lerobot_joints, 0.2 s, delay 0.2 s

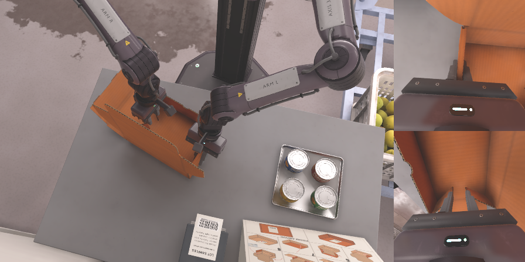R joints 93 18 -116 89 -64 0 79, 488 -70 74, 6 0 -100, 99 -15 6, 29. L joints 85 31 -120 94 -42 -26 -40, 544 119 30, 43 -5 -90, -13 -99 0, 9. Torso joints 771. Base. Camera 833 269 1119, -32 -17 -93, -42 91 -2
{"right_j1.pos": 92.6, "right_j2.pos": 18.4, "right_j3.pos": -115.8, "right_j4.pos": 88.5, "right_j5.pos": -64.2, "right_j6.pos": 0.1, "right_j7.pos": 79.1, "right_grip.pos": 27, "left_j1.pos": 85.4, "left_j2.pos": 30.9, "left_j3.pos": -119.7, "left_j4.pos": 93.6, "left_j5.pos": -42.2, "left_j6.pos": -26.3, "left_j7.pos": -39.8, "left_grip.pos": 8, "t1.pos": 770.6, "forward.pos": 0.0, "left.pos": 0.0, "turn_left.pos": 0.0}

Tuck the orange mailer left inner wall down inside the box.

{"right_j1.pos": 91.9, "right_j2.pos": 18.1, "right_j3.pos": -116.4, "right_j4.pos": 87.6, "right_j5.pos": -63.7, "right_j6.pos": -0.1, "right_j7.pos": 78.5, "right_grip.pos": 27, "left_j1.pos": 83.4, "left_j2.pos": 30.5, "left_j3.pos": -121.0, "left_j4.pos": 91.8, "left_j5.pos": -38.2, "left_j6.pos": -27.4, "left_j7.pos": -41.9, "left_grip.pos": 7, "t1.pos": 768.5, "forward.pos": 0.0, "left.pos": -0.1, "turn_left.pos": 0.0}
